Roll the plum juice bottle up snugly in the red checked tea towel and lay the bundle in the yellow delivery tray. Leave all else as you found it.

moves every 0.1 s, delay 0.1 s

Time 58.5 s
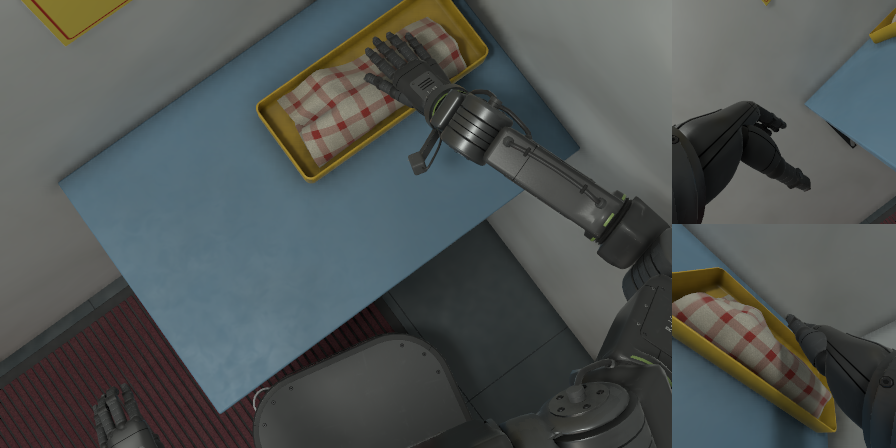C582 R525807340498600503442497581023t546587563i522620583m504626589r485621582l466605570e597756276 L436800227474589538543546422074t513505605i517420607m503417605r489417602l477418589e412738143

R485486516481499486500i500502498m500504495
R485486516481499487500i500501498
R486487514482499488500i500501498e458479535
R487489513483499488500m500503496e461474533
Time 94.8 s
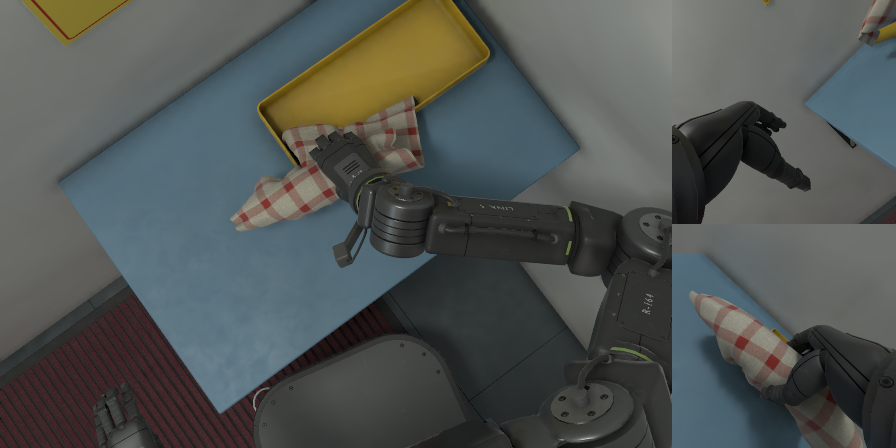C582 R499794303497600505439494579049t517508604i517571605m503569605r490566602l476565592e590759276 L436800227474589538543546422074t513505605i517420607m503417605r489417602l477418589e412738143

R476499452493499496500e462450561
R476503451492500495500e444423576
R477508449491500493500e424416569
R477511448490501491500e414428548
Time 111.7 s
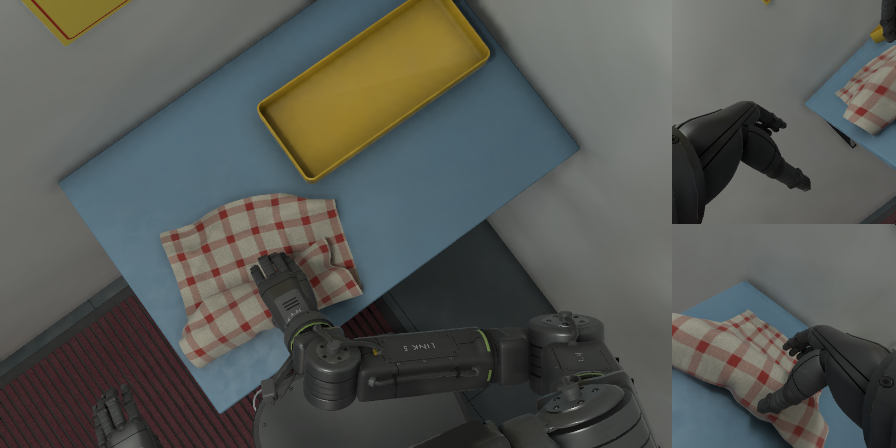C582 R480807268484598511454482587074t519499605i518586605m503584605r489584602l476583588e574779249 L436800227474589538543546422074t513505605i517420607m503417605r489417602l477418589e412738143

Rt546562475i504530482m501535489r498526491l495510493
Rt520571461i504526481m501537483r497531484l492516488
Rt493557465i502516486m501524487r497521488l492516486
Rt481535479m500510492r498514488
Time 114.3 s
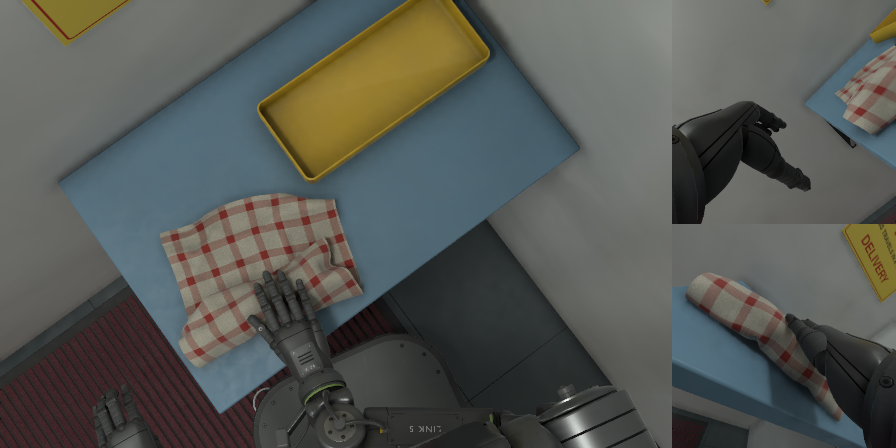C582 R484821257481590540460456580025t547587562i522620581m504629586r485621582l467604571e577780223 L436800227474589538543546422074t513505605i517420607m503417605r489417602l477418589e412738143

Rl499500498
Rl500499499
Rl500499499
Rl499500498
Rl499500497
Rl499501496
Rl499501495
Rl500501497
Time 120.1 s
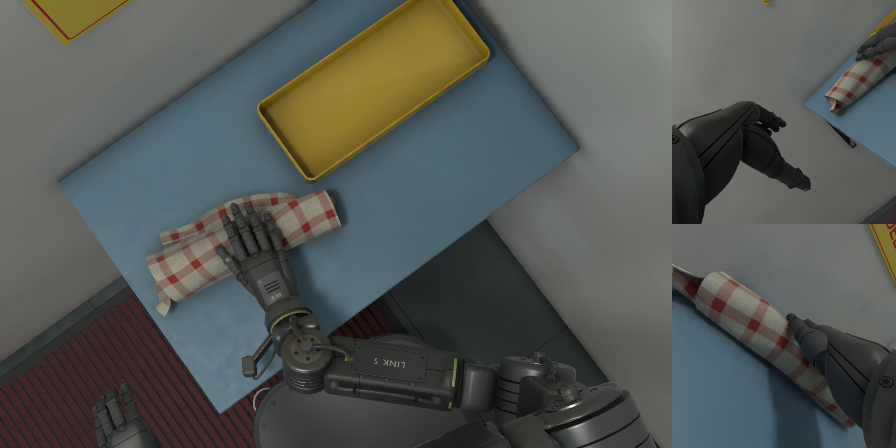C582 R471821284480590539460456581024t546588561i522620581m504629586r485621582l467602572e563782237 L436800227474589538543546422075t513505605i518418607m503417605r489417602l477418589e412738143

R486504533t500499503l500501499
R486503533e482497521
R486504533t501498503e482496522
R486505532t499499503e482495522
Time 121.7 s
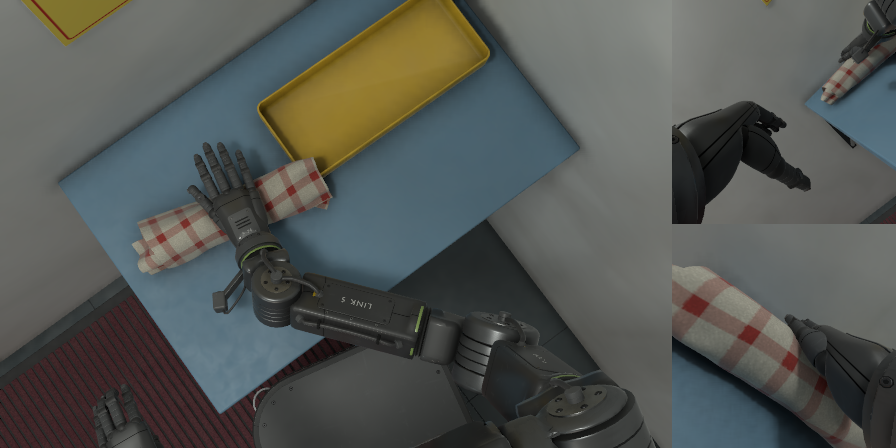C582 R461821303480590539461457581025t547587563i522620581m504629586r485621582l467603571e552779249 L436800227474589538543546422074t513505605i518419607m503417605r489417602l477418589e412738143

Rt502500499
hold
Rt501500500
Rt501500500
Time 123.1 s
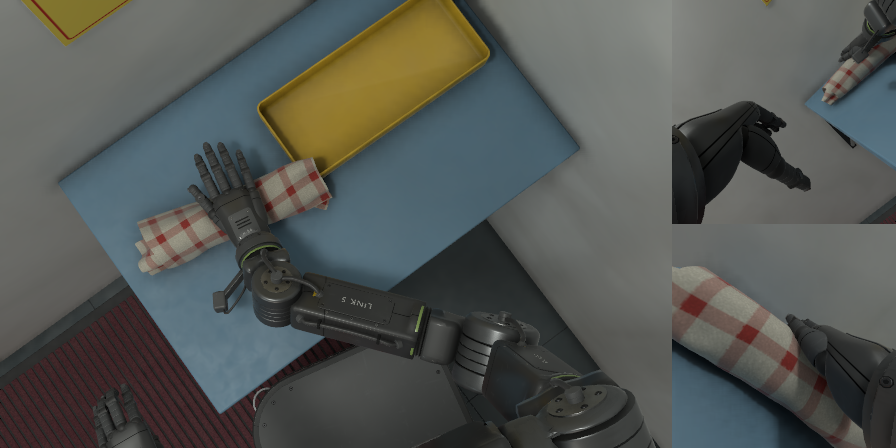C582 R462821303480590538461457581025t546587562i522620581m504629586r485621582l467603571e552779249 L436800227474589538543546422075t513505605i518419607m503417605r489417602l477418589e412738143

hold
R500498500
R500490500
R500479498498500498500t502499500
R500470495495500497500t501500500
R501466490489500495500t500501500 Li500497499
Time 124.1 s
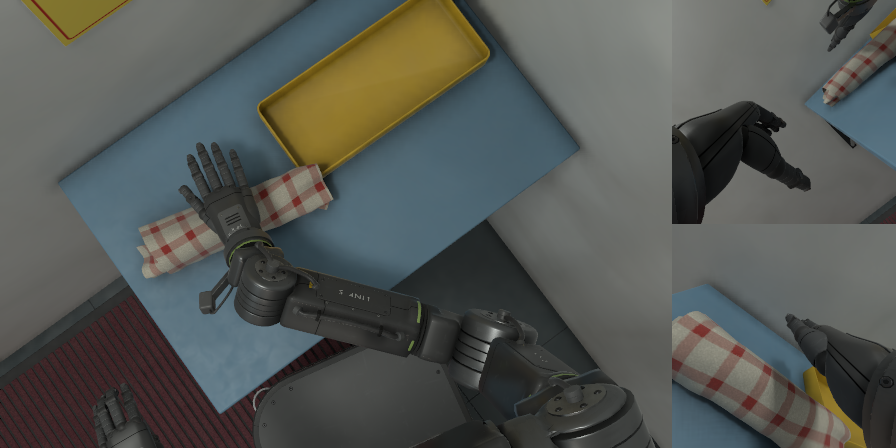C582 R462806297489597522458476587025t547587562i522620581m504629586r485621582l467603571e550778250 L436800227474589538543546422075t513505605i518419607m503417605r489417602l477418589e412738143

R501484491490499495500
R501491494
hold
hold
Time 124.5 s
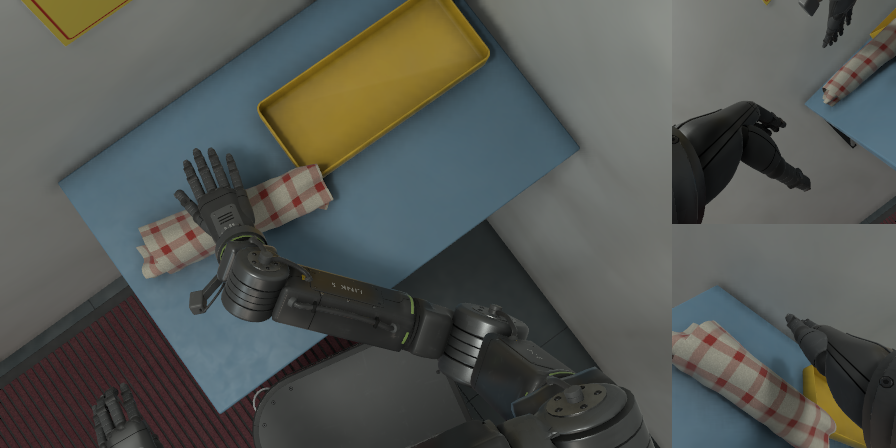C582 R462801295494599513456486589025t547587562i522620581m504629586r486621582l467603571e548777251 L436800227474589538543546422075t513505605i518419607m503417605r489417602l477418589e412738143

hold
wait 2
Rt509494504i500496505m500498502
Rt519473517i498490511m500489509r501496505l501499501
Rt512447533i497477519m500477516r502489510l503496505
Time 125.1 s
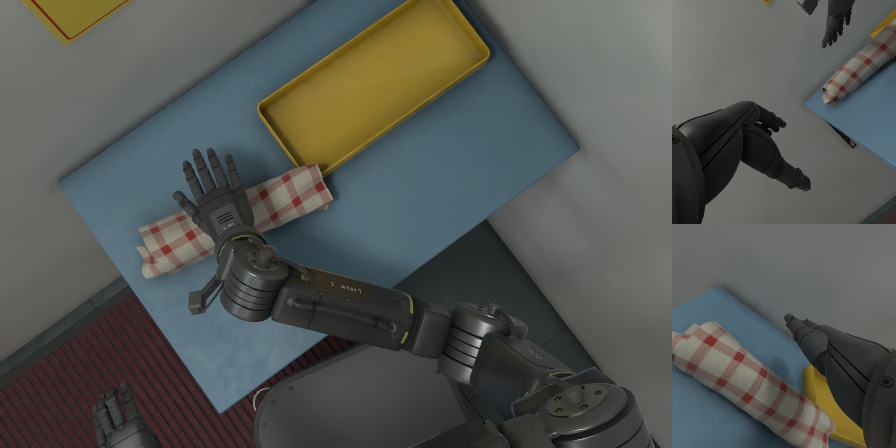C582 R462801295494599513456486589028t555581566i522617585m504626589r486621583l467603572e548777251 L436800227474589538543546422075t513505605i518419607m503417605r489417602l477418589e412738143

Rt484427539i496477517m500469515r503479516l506491510
Rt451425527m500474511r503475515l507489511
Rt456449512i498488506m500483505r502481510l507489509
Rt469472500m500491502r501488505 Li500497499
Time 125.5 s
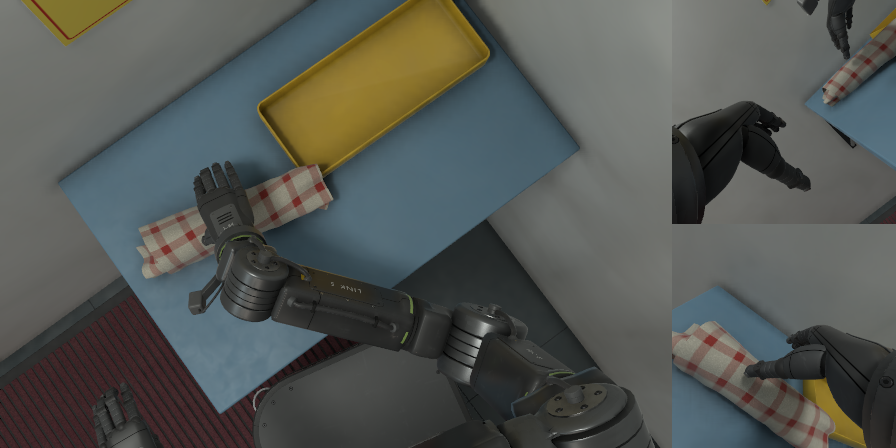C582 R462801295494599513456486589080t526500606i518594602m504594605r489595600l474592583e548777251 L436800227474589538543546422075t513505605i518418607m503417605r489417602l477418589e412738143

Rt487489497l502496503
R501502499
R503508495502501501500
R505515492503501502500
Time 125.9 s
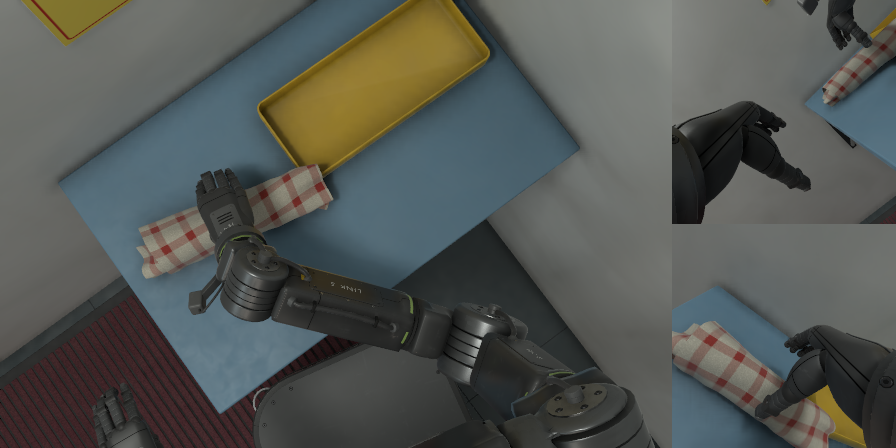C582 R462802295494599513456485589080t513490603i517589604m504590605r489590602l476588586e548778251 L436800227474589538543546422075t513505605i517419607m503417605r489417602l477418589e412738143

R505521492504501502500
R504524494503501502500
R502525497
R501525499
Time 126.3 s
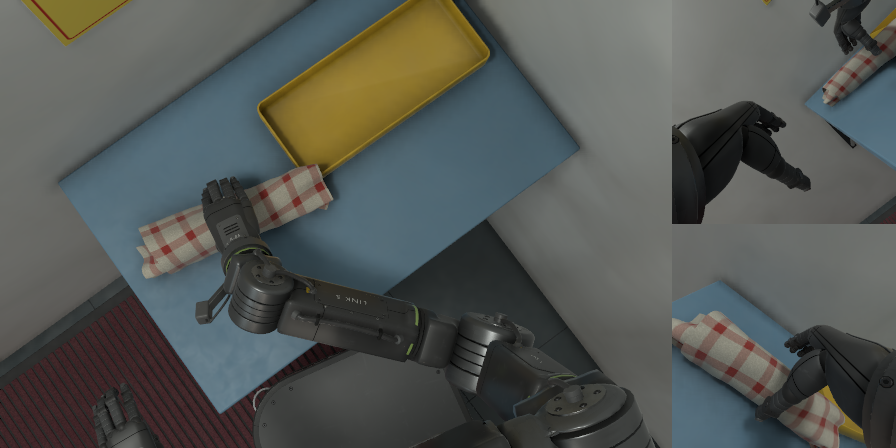C582 R463809293492598517458481589080t513489603i517589604m504589605r489590602l476588586e551779248 L436800227474589538543546422075t513505605i517419607m503417605r489417602l477418589e412738143

R501524501
R500521501
R501515501
hold
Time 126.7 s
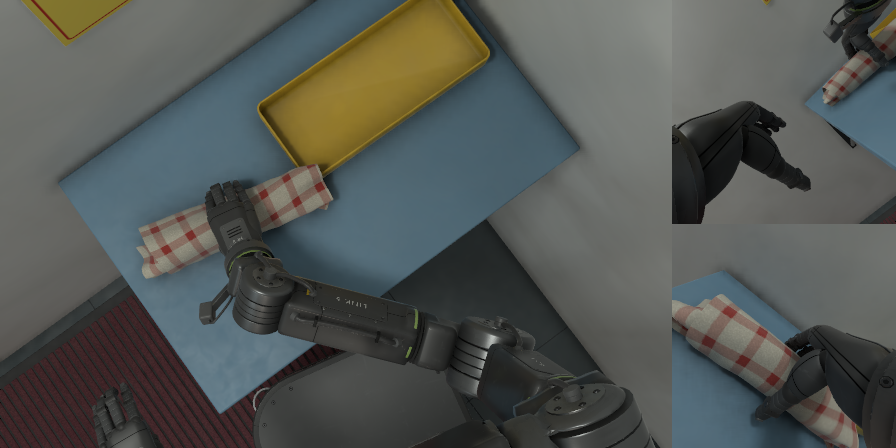C582 R463815293492598517458481589080t513489603i517589604m504589605r489590602l476588586e551779247 L436800227474589538543546422075t513505605i517418607m503417605r489417602l477418589e412738143

hold
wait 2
Rt500511501i500495501m499495500r500494500l500496502
Rt500516501i500489501m499489500r500488500l500492504
Rt500516501i500488501m500488500r500489500l500492504
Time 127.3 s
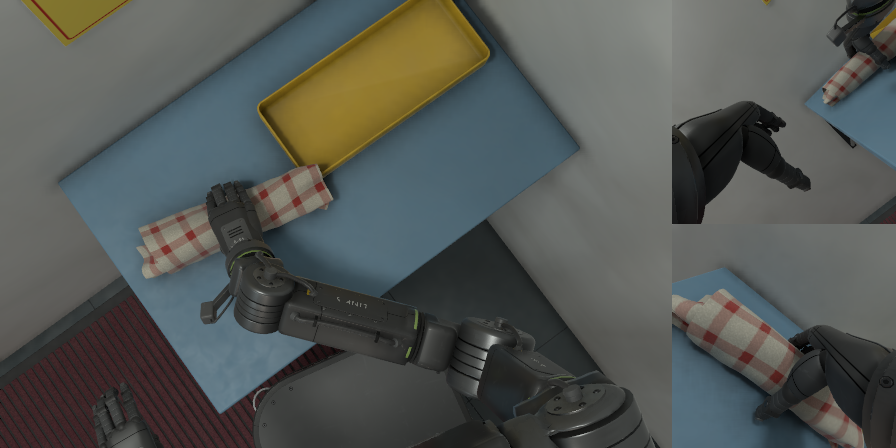C582 R463816293492598517458481589079t513494604i517586605m503587605r489587602l476586587e551779247 L436800227474589538543546422075t513505605i517418606m503417605r489417602l477418589e412738143

Rt500513500i500488500m500488500r500489500
Rt500513500i500488500m500488500r500489500l501493503 Li500498499
Rt500507500i500488500m500488500r500489500l501489502 Li500498499
Rt500501500i500488500m500488500r500489500l501485501
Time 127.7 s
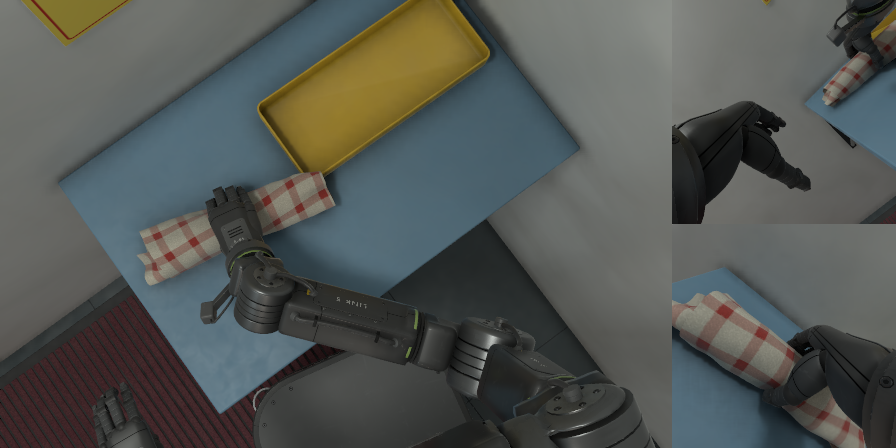C582 R463816293492598517458481589053t513507604i517573605m503573606r489574602l477577591e551779247 L436800227474589538543546422075t513505605i517418607m503417605r489417602l477418589e412738143

Rt500509499i500497500m500499499r500495500l500495500
R501501499t501527496i500491499m500497498
Rt502544489i500484497m500494497l500501500
Rt503545487i500480497m500490498
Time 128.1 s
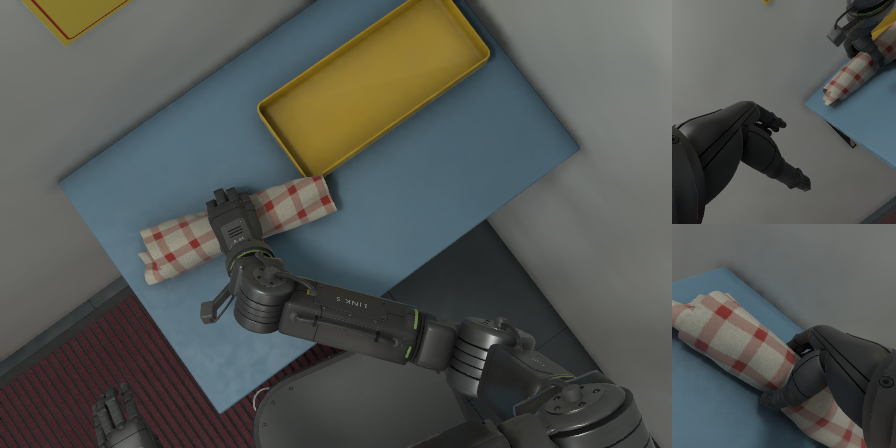C582 R463816293492598517458481589052t514506604i517571605m503571605r489570603l477570592e551779247 L436800227474589538543546422074t513505605i517419607m503417605r489417602l477418589e412738143

Rr500496500
Rt502543486i500478496r501495499l500497500
Rt502544486i500477496m501487498
Rt502544485i500476496l500496500
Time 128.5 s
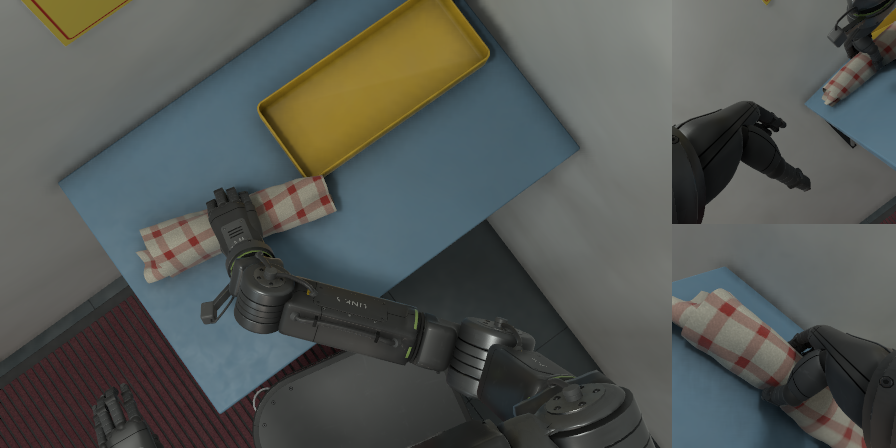C582 R463816293492598517458481589051t515508604i517572605m503571605r489571602l477570591e551779247 L436800227474589538543546422074t513505605i517419607m503417605r489417602l477418589e412738143

hold
Rt502545485i500476496m500486498l500496501
Rl500495501
R501498500m500486497r500494500
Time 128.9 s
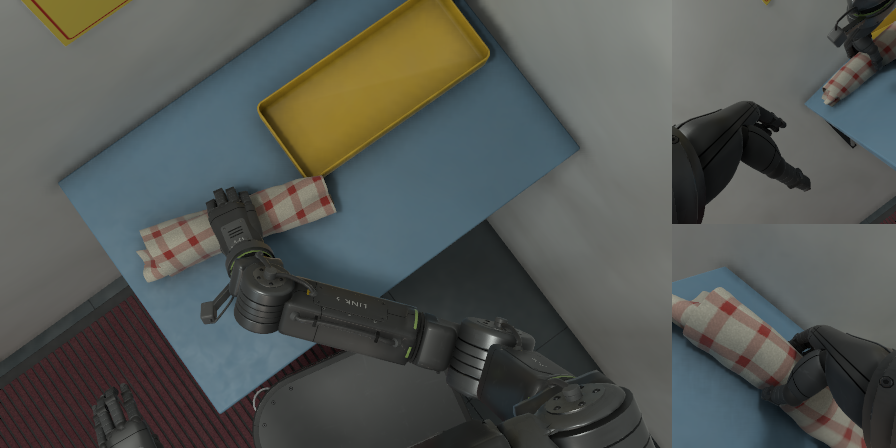C582 R463816293492598517458481589050t515508604i517571605m503571606r489571602l477570591e551779247 L436800227474589538543546422074t513505605i517419607m503417605r489417602l477418589e412738143

Ri500475496l500497500
R500498500
Rl500497500
Rl500496501
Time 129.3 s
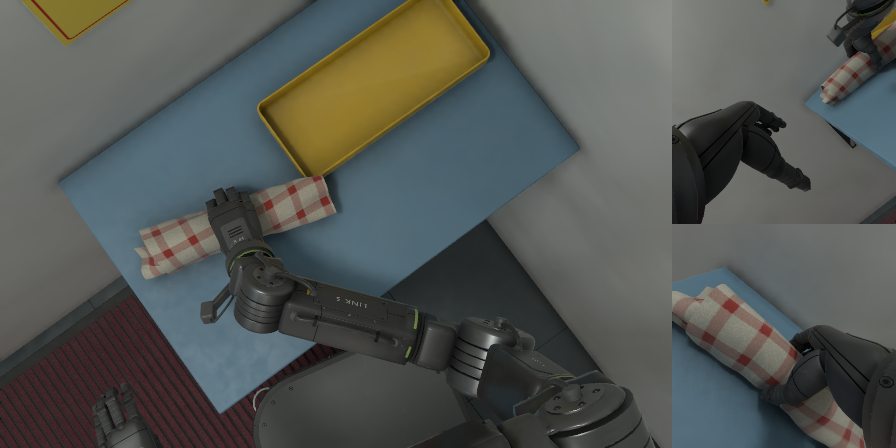C582 R463816293492598517458481589050t515508604i517571605m503570606r489570602l477569591e550779247 L436800227474589538543546422074t513505605i517419607m503417605r489417602l477418589e412738143

R501499499
hold
Rl500497500
Rl500498500
hold
Rl500497500
hold
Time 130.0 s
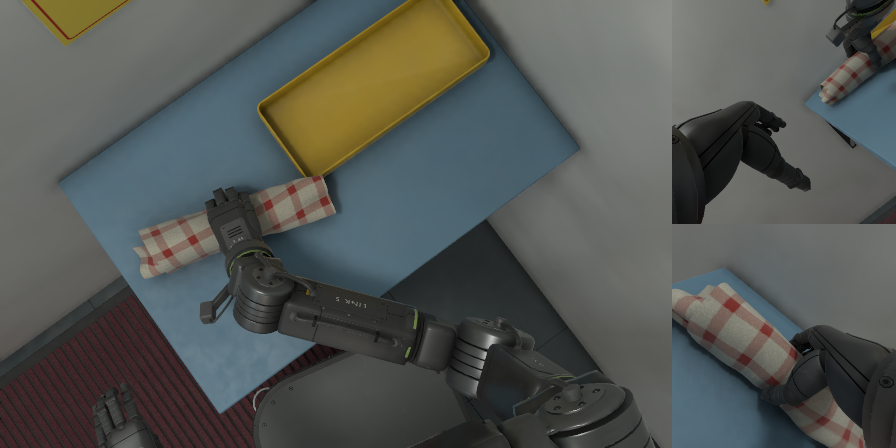C582 R463816293492598517458481589050t515508604i517571605m503570606r489570602l477569591e551779247 L436800227474589538543546422075t513505605i517419607m503417605r489417602l477418589e412738143

R501495499
R502489498l500496501
R502483498
R502480497 Li500497499
R502479497l501498500e500499505
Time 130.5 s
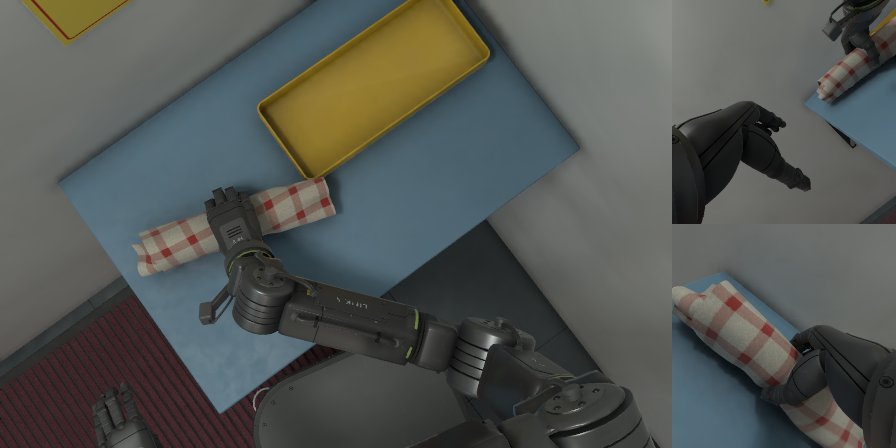C582 R463812293492598517458481589050t515508604i517571605m503570606r489570602l476569592e551779247 L436800227474589538543546422075t513505605i517419607m503417605r489417602l477418589e412738143

R502481497t502545484
R502486498
hold
Rl500497500
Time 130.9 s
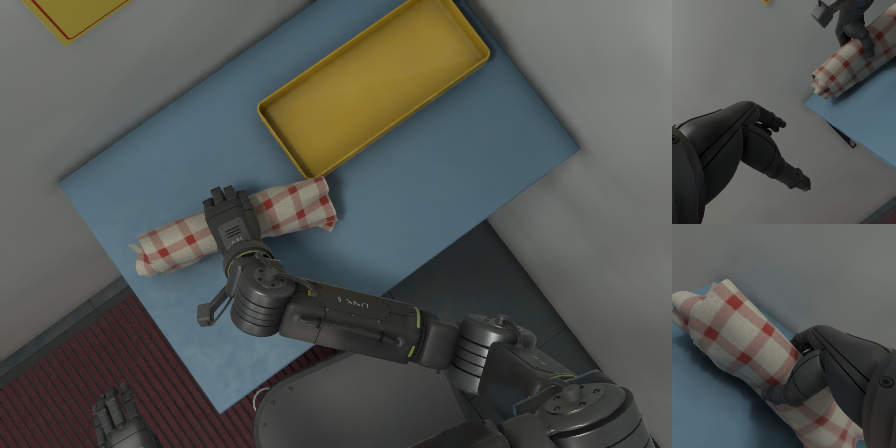C582 R463807292492598517458481589050t516508604i517571605m503570606r489570602l477569592e551779248 L436800227474589538543546422075t513505605i517419607m503417605r489417602l477418589e412738143

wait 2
Rl500497500
hold
R501500500l500496501
R501501500
hold
Rl500498500
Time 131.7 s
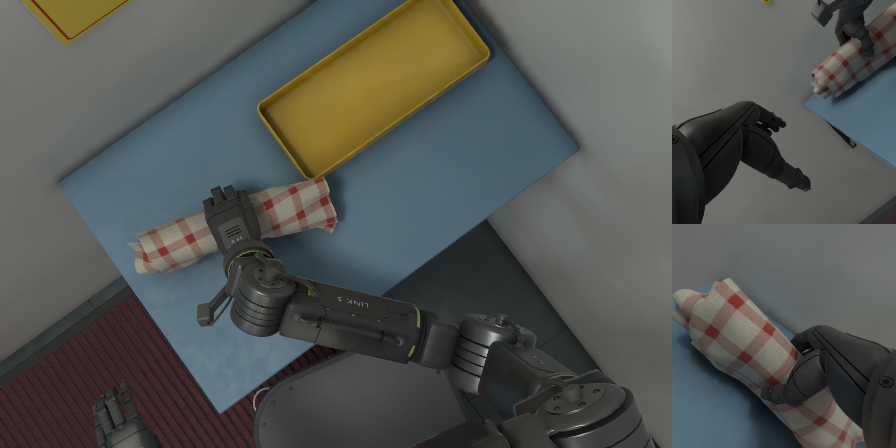C582 R463807292492598517458481589050t516508604i517571605m503570606r489570602l476568592e551779248 L436800227474589538543546422075t513505605i517419607m503417605r489417602l477418589e412738143

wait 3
Rl500497500
hold
R501498500
R502491502501499500500l500496500
R503482505
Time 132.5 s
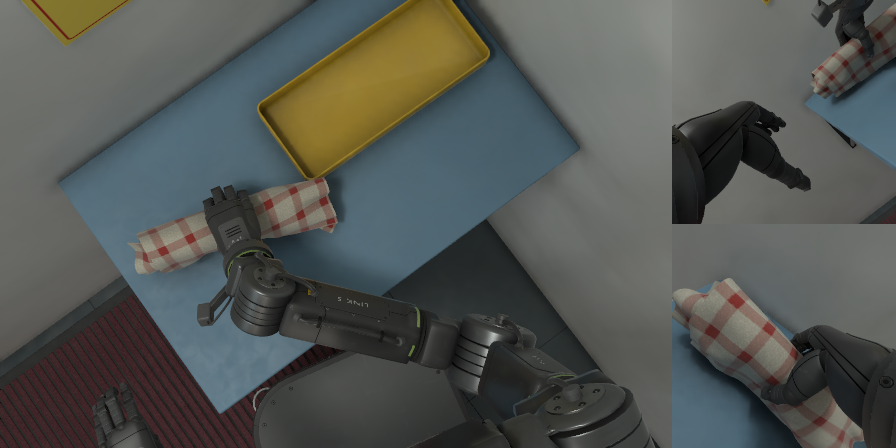C582 R463807293492598517458481589050t516508604i517571605m503570606r489570602l476568591e551779248 L436800227474589538543546422075t513505605i517418606m503417605r489417602l477418589e412738143

R506470509500498500500
R508462513499497499500r501494499
R513461521499496499500l500496501
R519465529500496499500
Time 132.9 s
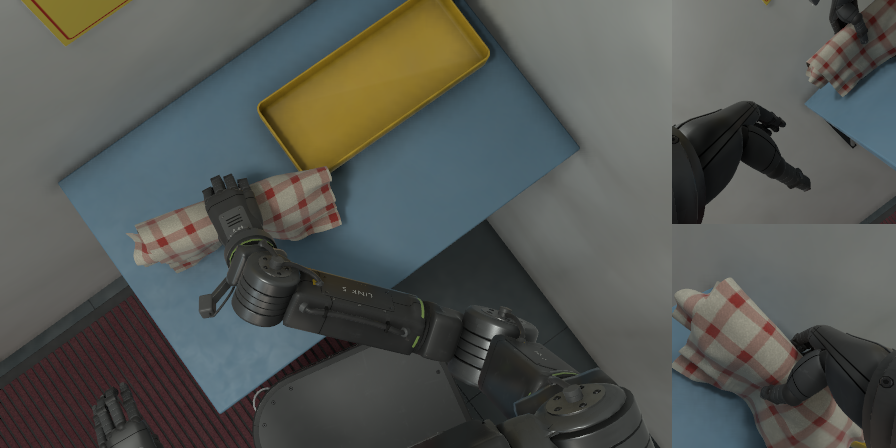C582 R465797297492598516455482587050t517508604i517571605m503570605r489570602l476568591e551778252 L436800227474589538543546422075t513505605i517418606m503417605r489417602l477418589e412738143

R525476537500495499500
R530486543500495499500l501497500e522490530
R532495546499494499500l501498500e526489530
R533498547499494500500e527488529
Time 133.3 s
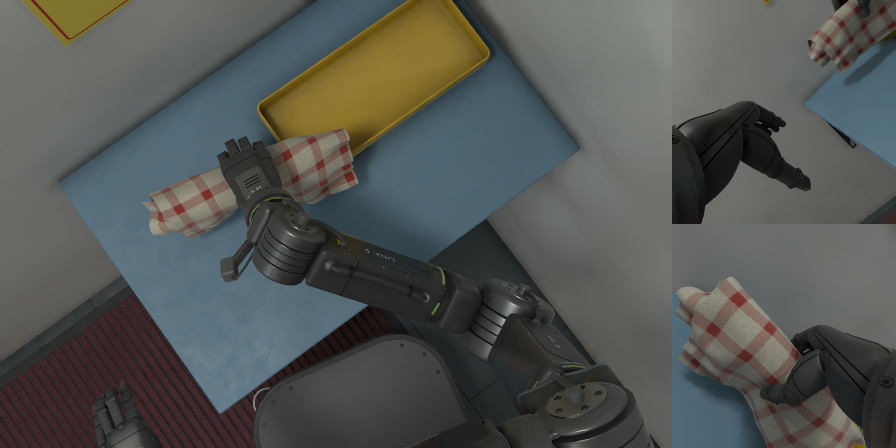C582 R473791309492599515450483585050t517508604i517571605m503570605r489570602l477568592e558775260 L436800227474589538543546422075t513505605i517417606m503417605r489417602l477418589e412738143

R533501547499495500500e527487527
R533501547500495499500 Li500499499
R533501547500495499500 Li500499499
R534500548500495499500
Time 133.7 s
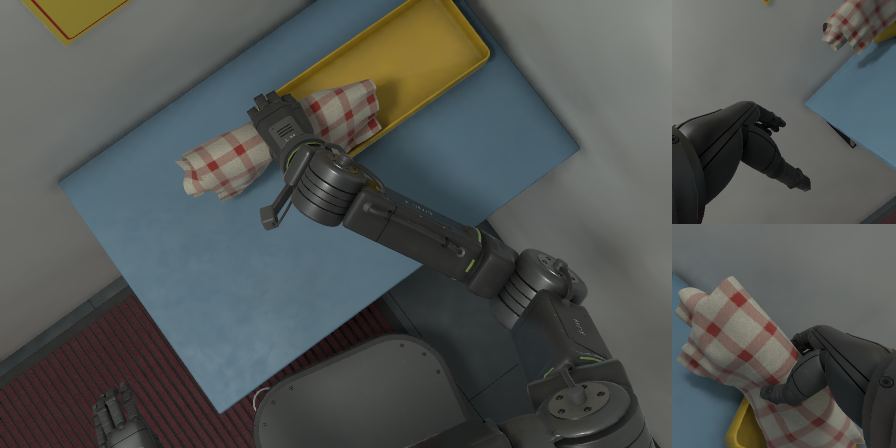C582 R483791325492599514444484582050t517508604i517571605m503570605r490570602l477568592e566771268 L436800227474589538543546422075t513505605i517419607m503417605r489417602l477418589e412738143

R534501547499495499500 Li500498499
R534501546499495499500
R534503543499495499500
R534504541500496500500
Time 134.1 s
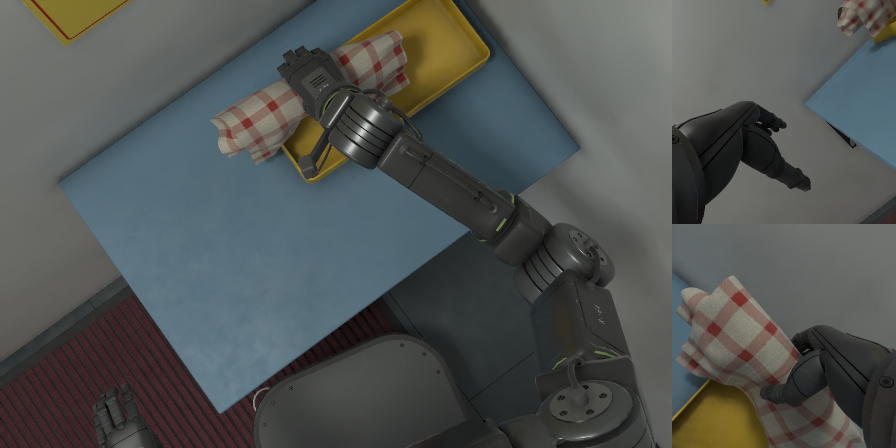C582 R493792340492599512440486578050t517508604i518571605m503570605r490570602l477568592e572766275 L436800227474589538543546422074t513505605i517420607m503417605r489417602l477418589e412738143

R534506536500497500500
R533507532500497500500
R529507526
R524505521
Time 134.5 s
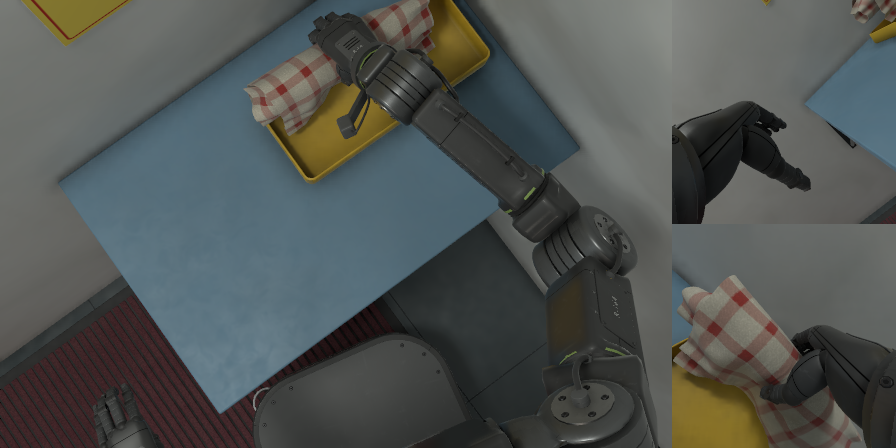C582 R503795351492599511437486576050t517508604i518571605m503570605r490570602l477568592e577762279 L436800227474589538543546422074t513505605i517420607m503417605r489417602l477418589e412738143

R515503512
R508501506
R503500501
hold
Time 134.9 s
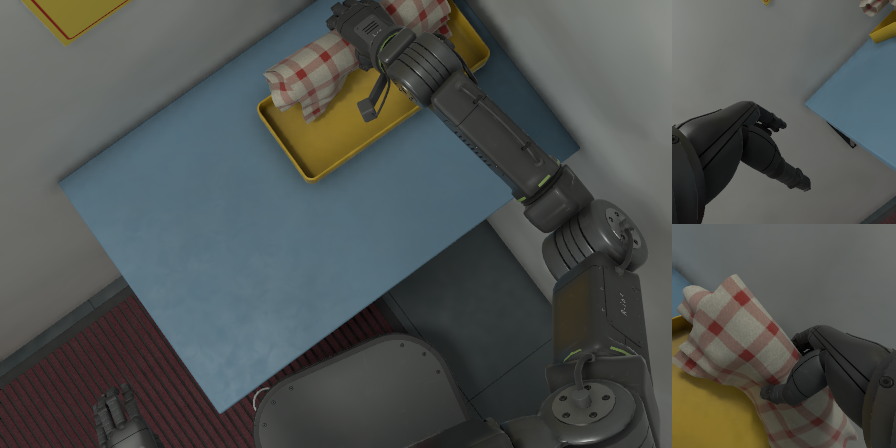C582 R507796354492599511437486576050t517508604i518571605m503570605r490570602l477568592e579761279 L436800227474589538543546422074t513505605i517420607m503417605r489417602l477418589e412738143

hold
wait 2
R500499498
hold
hold
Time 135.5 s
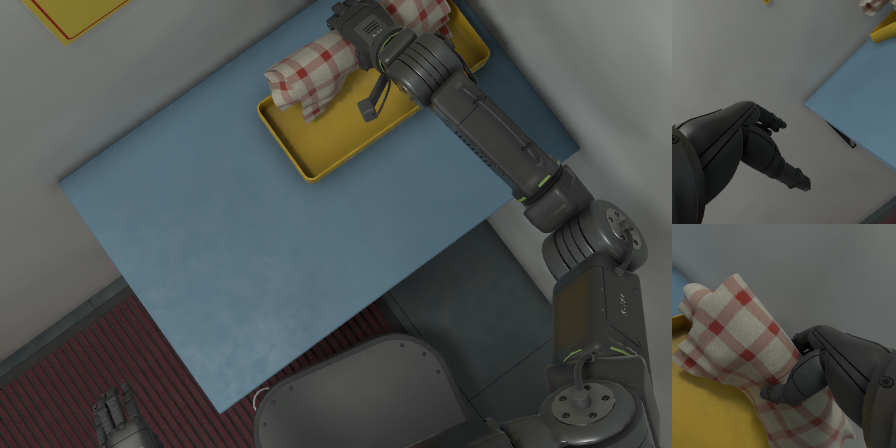C582 R507796354492599511437486576050t517508604i518571605m503570606r490570602l477568592e579761279 L436800227474589538543546422074t513505605i517420607m503417605r489417602l477418589e412738143

R500499499
hold
Rr500494500
hold
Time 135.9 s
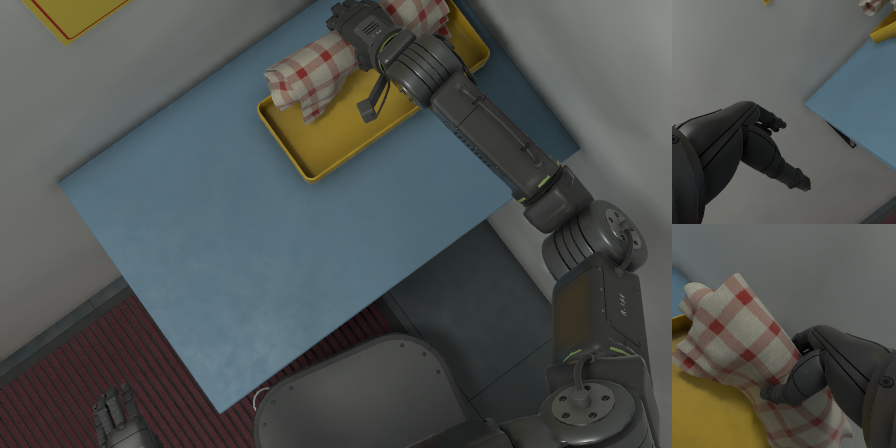C582 R507796354492599511437486576050t517508604i518571605m503570606r489570602l477567592e579761279 L436800227474589538543546422074t513505605i517420607m503417605r489417602l477418589e412738143

hold
hold
hold
hold
Li500497499
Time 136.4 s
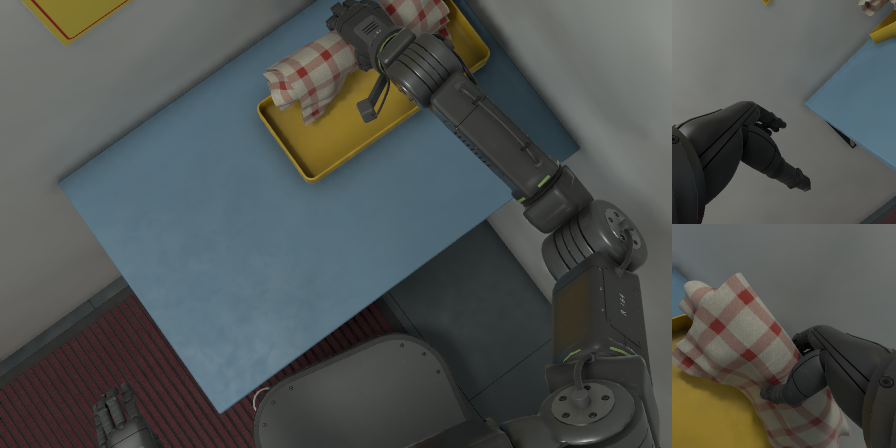C582 R507796354492599511437486576050t517508604i518571605m503571606r489570602l477567592e579761279 L436800227474589538543546422074t513505605i517420607m503417605r489417602l477418589e412738143

Rr501495499
hold
hold
hold
hold
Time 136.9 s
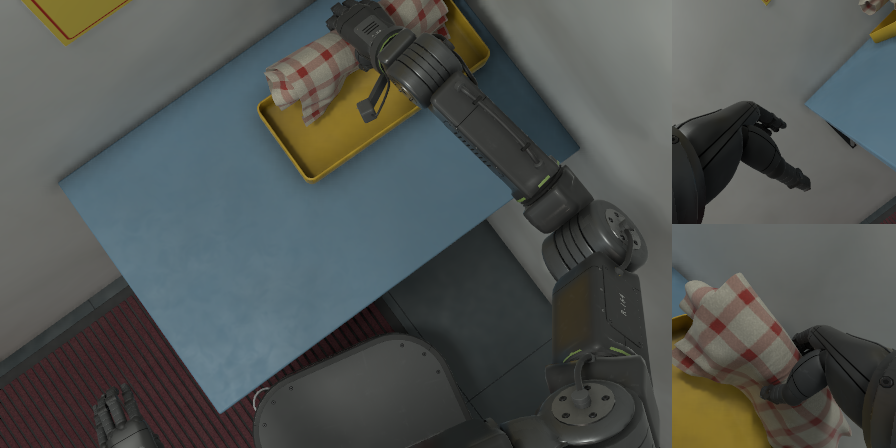C582 R507796354492599511437486576050t517508604i518571605m503571606r490570602l477567592e579761279 L436800227474589538543546422074t513505605i517420607m503417605r489417602l477418589e412738143

hold
hold
hold
hold
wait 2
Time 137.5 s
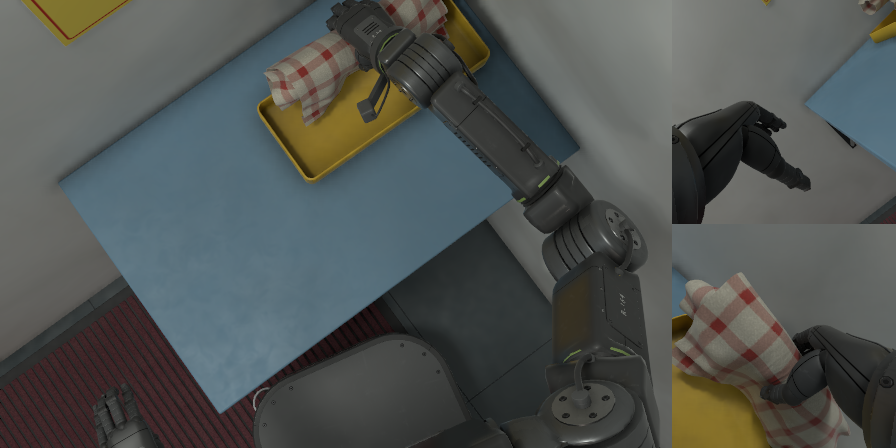C582 R507796354492599511437486576050t517508604i518571605m503571606r490570602l477567592e579761279 L436800227474589538543546422074t513505605i517420607m503417605r489417602l477418589e412738143

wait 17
Li501497499
hold
hold
hold
hold
hold
hold
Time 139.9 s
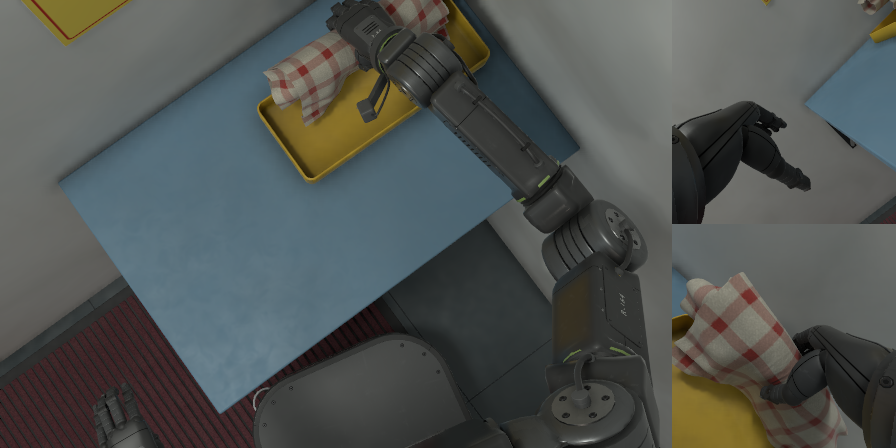C582 R507796354492599511437486576050t517508604i518571605m503571606r490570602l477567592e579761279 L436800227474589538543546422074t513505605i518420607m503417605r489417602l477418589e412738143

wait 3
R499503500503499498500
R498508500505499496500
R496514501509500494500
R496519500510500493500
R499521497508500494500
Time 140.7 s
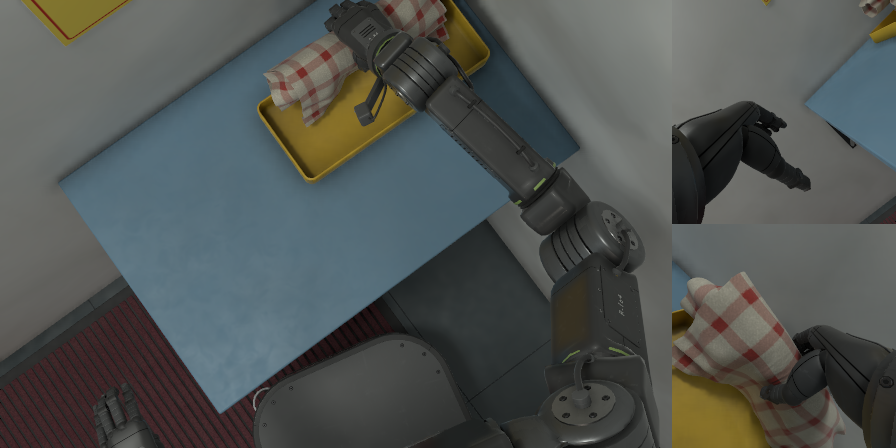C582 R506798355495599515436485575050t517508604i518571605m503571606r490570602l477567592e578762279 L436800227474589538543546422074t513505605i518420607m503417605r489417602l477418589e412738143

R503520492505500495500
R508518487502500496500
R511517483499500496500
R512515482496500496500
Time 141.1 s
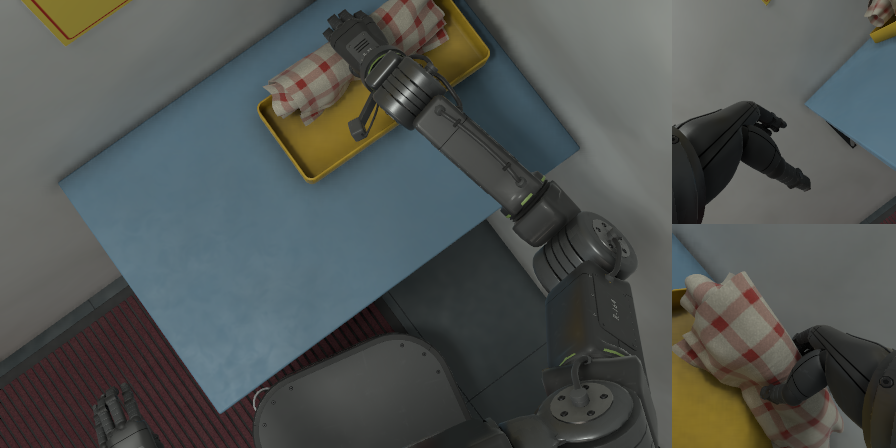C582 R507805353501597522435484574050t517508604i518571605m503571606r490570602l477567592e578765275 L436800227474589538543546422074t513505605i518420607m503417605r489417602l477418589e412738143

R512514482493500495500
R512513483492500494500
R511512484491500494500
R510512487491500493500
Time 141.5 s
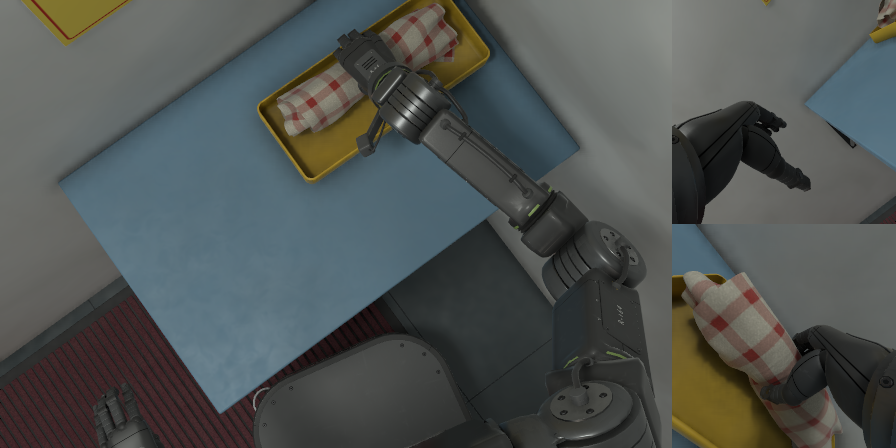C582 R511810347507599516434493575050t517508604i518571605m503571606r490571602l477567592e580765273 L436800227474589538543546422074t513505605i518420607m503417605r489417602l477418589e412738143

R507511491490500493500
R505510494491500493500
R502507496492500495500
R501504497495500496500
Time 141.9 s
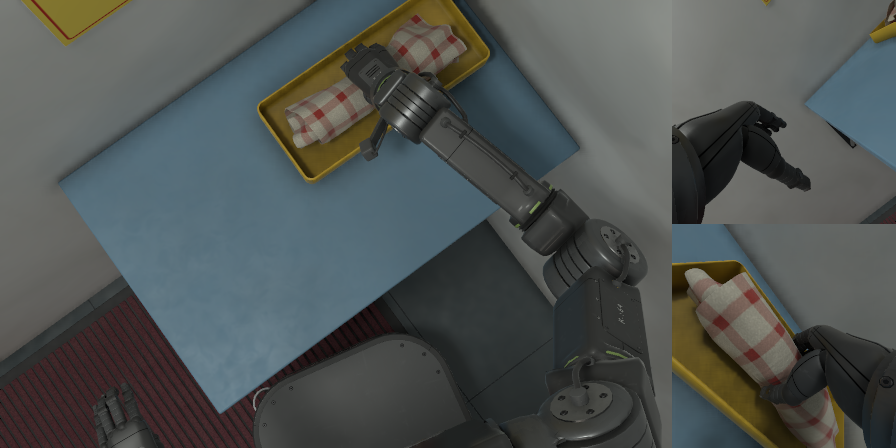C582 R514814344514599505434505575050t517508604i518571605m503571606r490571602l477567592e579765275 L436800227474589538543546422074t513505605i518419607m503417605r489417602l477418589e412738143

Li500498499
Li500498499
Li500498499
hold
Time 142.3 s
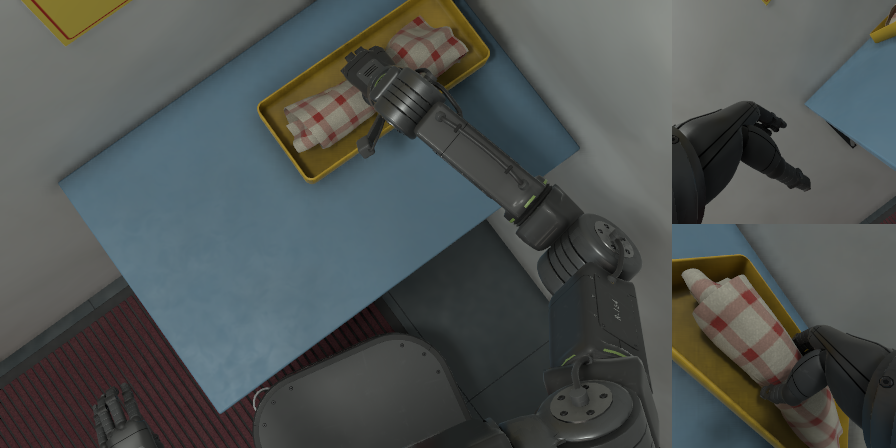C582 R514815343517599502434510575050t517508604i518571605m503571606r490571602l477568592e578764276 L436800227474589538543546422074t513505605i518421607m503417605r489417602l477418589e412738143

Li500496498
R501500500500500501500 Li500496498
Li500496498
Li500496498
hold
R500499499
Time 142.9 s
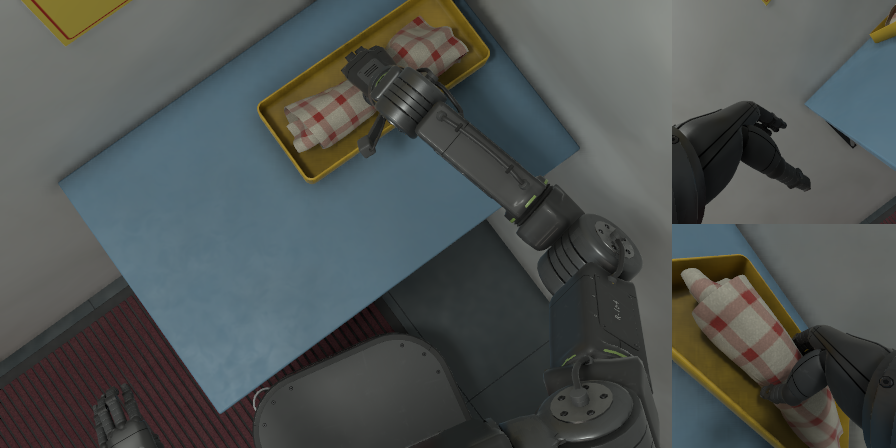C582 R514815343516599502434509575050t517509604i518571605m503571606r490571602l477568592e578764276 L436800227474589538543546422074t513505605i517421607m503417605r489417602l477418589e412738143

hold
hold
hold
hold
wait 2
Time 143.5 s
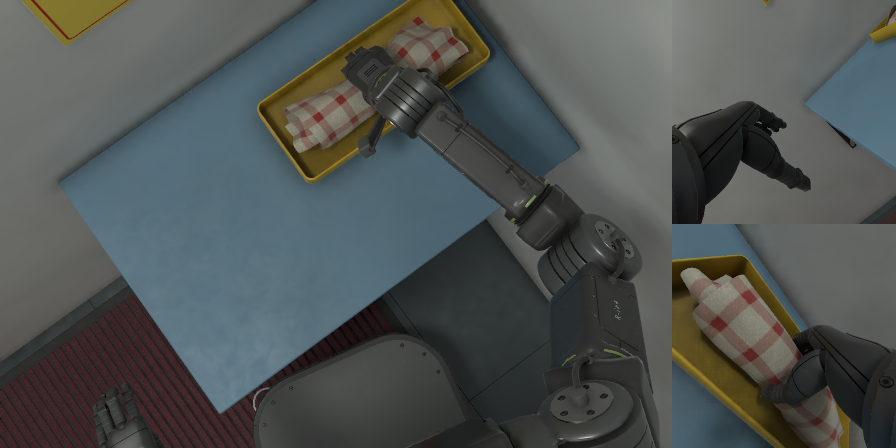C582 R514815343516599502434509575050t517509604i518571605m503571606r490571602l477568592e578764276 L436800227474589538543546422074t513505605i517420607m503417605r489417602l477418589e412738143

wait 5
R501501499t500542487i499477496r500495500
Rt498529496i500487500m500494499r500501501l500504500
Rt496502502i500503501m500506500r500509501l499512498
R500501500t496487500i500512500m501513500r500512500l500514497
R500500500t496484499i500511499m501512499r500512499
